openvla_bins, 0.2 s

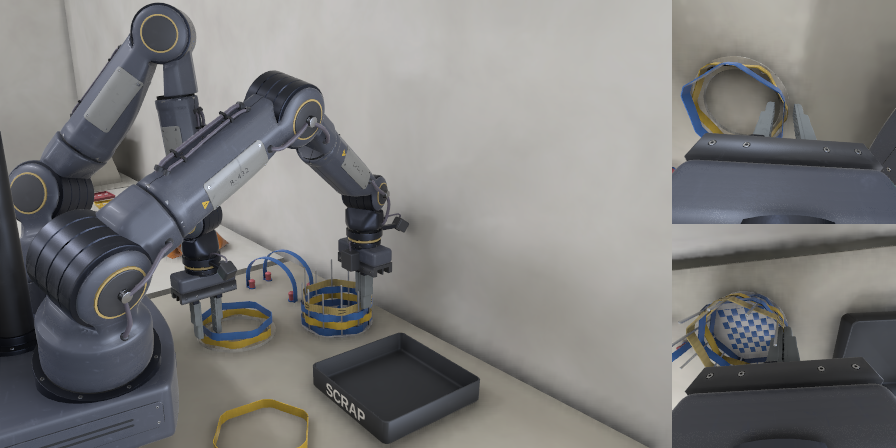R 56 152 1197, 1 95 30, 60 24 -76, 0. L -243 199 1150, 2 95 31, -79 20 -58, 26. Base. Camera 576, -1 -95 -31

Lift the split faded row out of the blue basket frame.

128 123 127 128 128 128 0 128 128 128 128 128 128 61 128 128 128
